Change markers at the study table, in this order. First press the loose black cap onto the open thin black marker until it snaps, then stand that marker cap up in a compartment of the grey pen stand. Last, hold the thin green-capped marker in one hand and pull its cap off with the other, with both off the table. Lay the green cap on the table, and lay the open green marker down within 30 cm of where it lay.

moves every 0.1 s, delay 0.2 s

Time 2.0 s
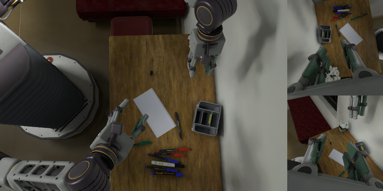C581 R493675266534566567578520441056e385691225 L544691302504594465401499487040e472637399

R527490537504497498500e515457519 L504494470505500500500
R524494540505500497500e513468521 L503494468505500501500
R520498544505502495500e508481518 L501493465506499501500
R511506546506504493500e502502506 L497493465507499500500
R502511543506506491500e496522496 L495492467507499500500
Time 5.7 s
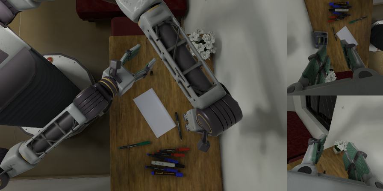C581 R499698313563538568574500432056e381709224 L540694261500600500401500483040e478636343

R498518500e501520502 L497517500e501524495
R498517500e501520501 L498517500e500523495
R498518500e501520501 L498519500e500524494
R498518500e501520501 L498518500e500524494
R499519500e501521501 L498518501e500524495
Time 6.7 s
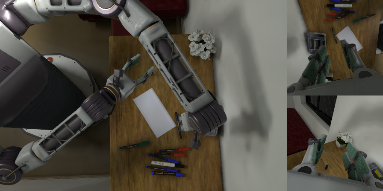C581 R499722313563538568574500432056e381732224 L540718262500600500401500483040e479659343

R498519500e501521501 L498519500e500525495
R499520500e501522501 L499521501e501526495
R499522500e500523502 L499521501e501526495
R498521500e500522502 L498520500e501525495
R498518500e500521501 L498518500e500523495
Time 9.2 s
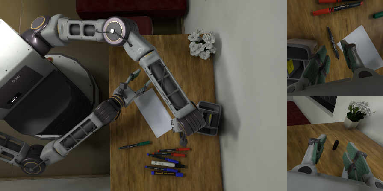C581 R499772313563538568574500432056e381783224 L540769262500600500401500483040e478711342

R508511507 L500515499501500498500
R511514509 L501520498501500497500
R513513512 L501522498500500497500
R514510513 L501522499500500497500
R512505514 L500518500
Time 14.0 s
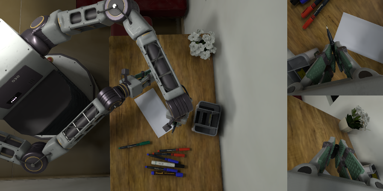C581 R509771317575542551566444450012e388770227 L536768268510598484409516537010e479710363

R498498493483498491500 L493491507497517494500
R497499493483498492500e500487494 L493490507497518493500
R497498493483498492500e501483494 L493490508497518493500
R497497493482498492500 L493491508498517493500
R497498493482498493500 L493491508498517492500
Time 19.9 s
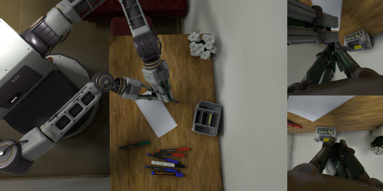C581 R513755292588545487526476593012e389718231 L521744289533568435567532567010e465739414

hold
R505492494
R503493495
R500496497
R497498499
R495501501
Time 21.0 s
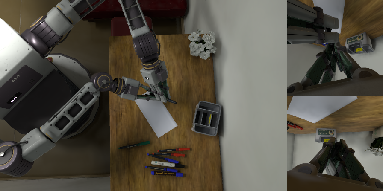C581 R511757292588545486527476593011e388718230 L519746289531570436567532567010e465740414

hold
R497498501502498502500 L500499499498502500500
R496498501505496504500 L500499500495504501500
R496497500507493507500e496502489 L500499501493506503500
R496495500508490509500e495503487 L501499501491508504500
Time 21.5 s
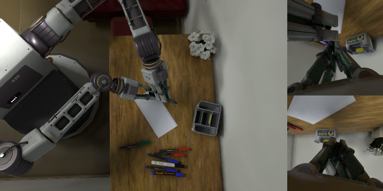C581 R511757293588546488526474593011e388719230 L519746289529569434568534565010e465740414

R496494499509489510500e496506487 L501499501490509505500
R496495500509489509500e497510488 L500500501491509504500
R496494499508490508500 L500499500491508503500
R496494499507491507500 L500500500492508502500
R497495500505493506500 L500500500494506501500
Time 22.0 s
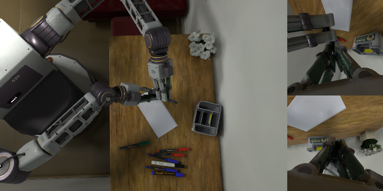C581 R510756293579560511514464592012e386721223 L520746290512559420572551548010e463745417

R497496500503496504500 L500500501497504500500
R497496500502498502500
hold
hold
R497497499500498504500
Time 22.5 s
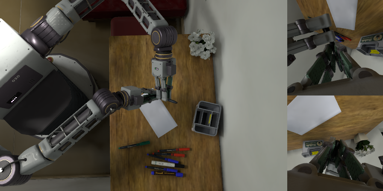C581 R509756292573564522509458590011e386725220 L520746290503553415572558539010e462746417

R497497499500497507500
R497497500500497506500
R497497500
R498497500500501498500
R498498500500503495500
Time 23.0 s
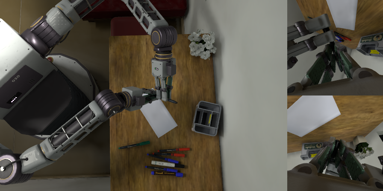C581 R509756292568569525509459591012e387726221 L520746290503553415572558539010e462746417

R498498500500503495500 L499501500
R499497499500502496500 L498502500
R501495498 L497503501501501500500
R503492497e501496504 L495504502
R504491496 L495504502502501500500
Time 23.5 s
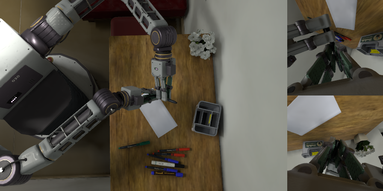C581 R510756292573565522510458590011e386726220 L520746290503553415573557538010e462746417

R505490495499501498500 L493505502
R506489493499501497500 L491507502503502501500
R507488492500501497500 L490509502
L490509501504503501500
R507489492 L491509501
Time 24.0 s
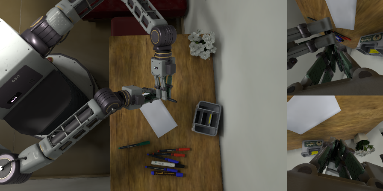C581 R510755293573565522509459591012e386724221 L520746291504552415573557538010e462747418

R507489491500502497500
L490509501
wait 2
R504491493 L491508500
R501493494500502498500 L493506499502502501500
R499496496 L496504499
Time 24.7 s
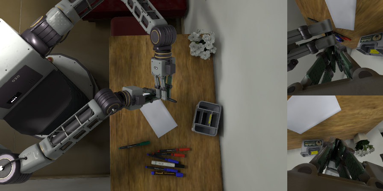C581 R511755293573565523509459591012e386725221 L520746291504553415573556538010e462747418

R496498498500501499500 L498501499501500500500
R494500500 L500500498
R493501501500500500500 L502498498500499499500
R493501503
hold
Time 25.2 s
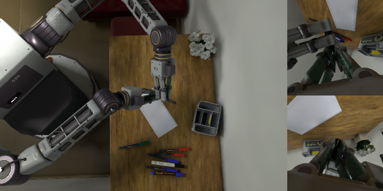C581 R510755292573565522510458590011e386725220 L519747290503553415573557538010e462746418

R496499502
hold
hold
R496499501502501499500 L500500499502500499500
R497500502505502499500 L500501499505502498500
R497501502510503499500 L499503498510503498500
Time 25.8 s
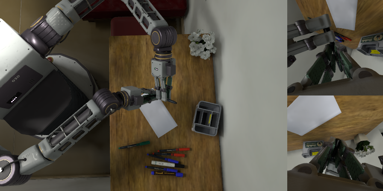C581 R509756292573565522510458590011e386725220 L520747290503553415573557538010e462746417

R497502503514504499500 L499505497514504498500
R498503502516505498500 L498507496517506497500
R498504503518506498500e498515491 L498508496518506497500
R497504503519507498500 L497509496519506497500e514475476
R497504503519507498500 L497509496518506498500e513477475
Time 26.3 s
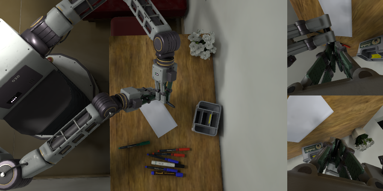C581 R509758294576557530515439578011e385730216 L519749289498570429577546543010e467738412

R497505503518506499500 L497511497518507498500
R497505503518506499500 L497510497518507497500
R496505503519506498500 L497510497519506497500
R496505503519506498500 L497510497519506497500
R496505503518506498500 L497511498518507498500
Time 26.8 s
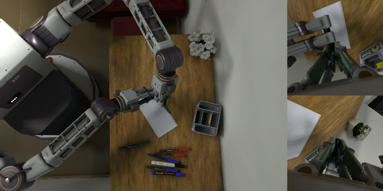C581 R509762296582543537521417551011e383740212 L518755287494590456584528546010e473725399

R497505503518507498500 L497511498518507498500
R497505502518507498500 L497511499519506497500
R497505502519507498500 L497511499519507497500
R496505501519507498500 L496511499519507498500
R496505502519507498500e492546514 L497511499519507498500
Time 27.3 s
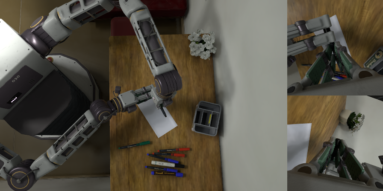C581 R509765297588527539521404518011e381761211 L516761285494599489590510543010e476714384

R496505502519507498500e491546518 L497511499519507497500
R496505502518506499500e490545522 L497511500518507497500
R496506502517506499500e490544525 L497511500517506498500
R497504501516506498500 L498508500516506498500
R497504501512504499500 L498506501512505498500
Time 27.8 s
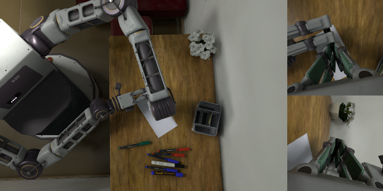C581 R508768298593512535519403483011e377785219 L515768285497597523594495532010e477707367

R496502501508503499500 L499502501508503498500
R496501501 L499500501504502499500
hold
hold
R497500500500500501514
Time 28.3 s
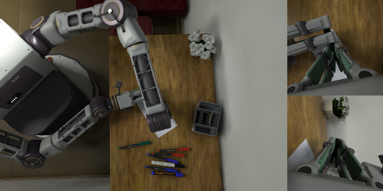C581 R508769298595504530515407467011e373799229 L514771285501593537596489526010e477705357

hold
R497499501
hold
R498498501
R494498499
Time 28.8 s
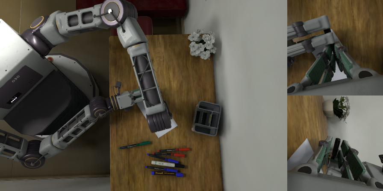C581 R508770298595505530516407467026e373799228 L514771285501593538596488525010e477705357

R489498497
R481498493 L499498500500501500500
R476497491501499500500e485506485 L499498500499503499500
R474499488503499501500e481506482 L500498501499507498500
R474501485505499501500e480507483 L500498503498512497500
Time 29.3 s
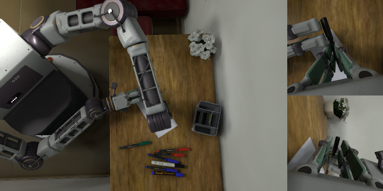C581 R502769296595505531516407467026e370801226 L514771285502593537596489524010e477705357

R478502483507499502500e480507484 L501498504497515497500
R482502482508498503500 L501497504497517496500
R485500482509498503500e482506490 L502497504498519495500e501504517
R487499482509498502500e483509495 L502498504498519495500
R489497483508498502500e486505494 L502498503498519495500
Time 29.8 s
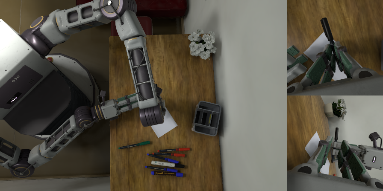C581 R491771288594506533520412458026e360804218 L515771286516594531599483500010e476705363

R491496484508498503500e490499489 L501497504499518494500
R492492485509498503500e493495487 L501497504500518494500
R494492485509498503500 L501498504500518494500
R496490486508498504500 L502498504500518493500
R497488488508498504500 L502497504501518492500
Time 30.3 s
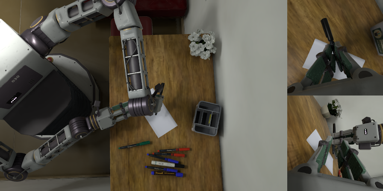C581 R486769279593505538526421445026e352806213 L517771288534592520591473467010e476707374

R499487489508498503500 L501497504502518492500
R500487489509499503500 L501497503502518492500
R502486490509499504500 L501498503502517491500
R503485492508498504500 L502498504502517491500
R505483493508498503500 L502497504503517490500
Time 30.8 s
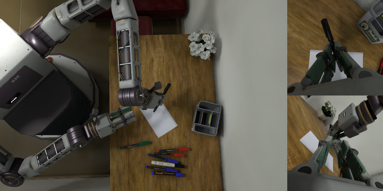C581 R486764272591505541533433434026e351802208 L518770290552585508570463439010e474710384

R506483494508498503500e508487494 L501497504504516490500
R507484496508498504500e510486495 L501497504504516489500
R508483497508498504500 L501498504504516489500
R510483498508498504500 L502497504504515488500
R511483499508498504500 L502497504505514488500
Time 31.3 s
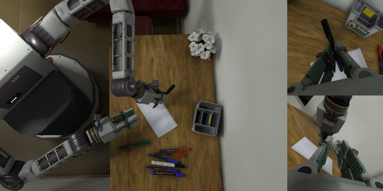C581 R490756269589505545540446426026e355796205 L520770292567574494541457419010e472715394

R512483501508499504500 L501497504505514487500
R513484503508499504500 L501497503505514487500
R514485505508498504500 L501497504505513486500
R514485505508498504500 L501498504506512486500
R515485507508498504500 L501498504506512485500
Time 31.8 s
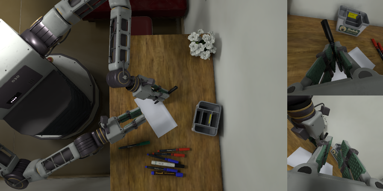C581 R497748270587505549546460421026e363791207 L521769294579559480508459409010e470725404

R516486509508499504500e519488511 L501497504506512485500
R518489511508499505500 L501497504506511485500
R518489513508498505500 L501497504506510485500
R518490515508498504500 L501497504506509484500
R519491516508499504500 L501497504506508483500e486531513
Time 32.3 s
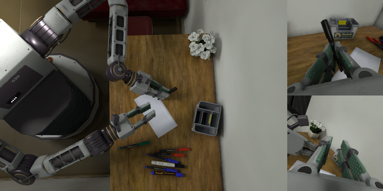C581 R507742275585505552552477418026e372785213 L522769296586539468478471407010e465742414

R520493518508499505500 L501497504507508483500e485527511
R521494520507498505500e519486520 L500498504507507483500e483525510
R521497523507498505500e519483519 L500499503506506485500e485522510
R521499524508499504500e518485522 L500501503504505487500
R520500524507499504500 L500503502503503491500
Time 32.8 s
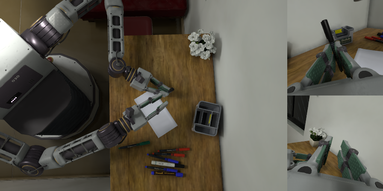C581 R518739284583505556556494418026e382779223 L523768298589517458459492409010e458759421

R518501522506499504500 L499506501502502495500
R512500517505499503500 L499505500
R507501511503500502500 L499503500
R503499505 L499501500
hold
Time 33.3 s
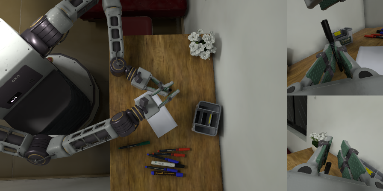C581 R528740296581504559559507419026e390773235 L523771299589508455455501411010e453765423

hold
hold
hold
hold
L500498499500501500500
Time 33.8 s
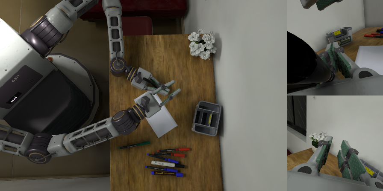C581 R529740296581504558558508419026e391773236 L523772299589508455455501411001e453765423

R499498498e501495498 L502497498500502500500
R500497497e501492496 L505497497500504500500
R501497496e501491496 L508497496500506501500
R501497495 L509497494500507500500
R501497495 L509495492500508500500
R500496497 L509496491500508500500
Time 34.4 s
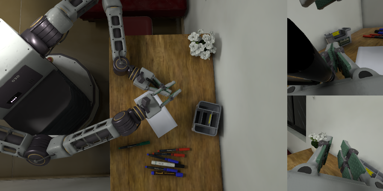C581 R529740295581504558558508419026e391770234 L526771297586509450450500414001e452765424

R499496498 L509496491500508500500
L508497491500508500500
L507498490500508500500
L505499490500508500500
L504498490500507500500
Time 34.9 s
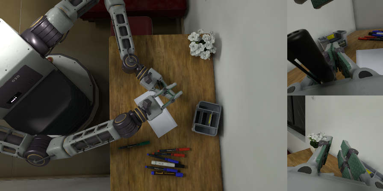C581 R530739294581504559558508419026e391769234 L531770292578509438438500422001e454764423

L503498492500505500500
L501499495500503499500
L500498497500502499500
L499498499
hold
